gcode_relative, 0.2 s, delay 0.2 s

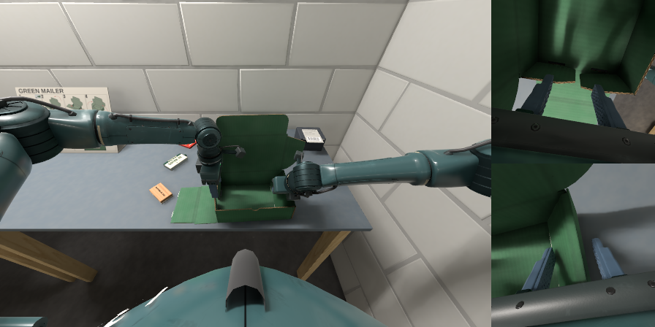R 486 -135 42, 51 6 -86, 5 -100 -3, 54. L 468 97 82, 1 1 -100, -100 1 -1, 56. Base. Head 0 42. Camera 112 0 506, 74 0 -67, 0 -100 0

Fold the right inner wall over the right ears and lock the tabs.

T1 G91 G1 X0.0 Y0.0 Z0.0 A0.0 B0.0 C0.0 S53.6
T2 G91 G1 X0.0 Y0.0 Z0.0 A0.0 B0.0 C0.0 S56.7
